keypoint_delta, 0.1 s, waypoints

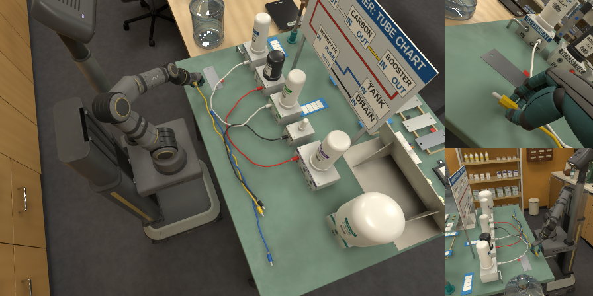R -122 1010 778, -2 99 15, 92 -4 39, 9, tips 13 30 103, 19 52 105, 5 51 105. Base. Camera 1043, 0 91 41, 100 0 0

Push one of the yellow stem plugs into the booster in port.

R509470501510499503494501493t501513496i500492498m500494498 B500500500
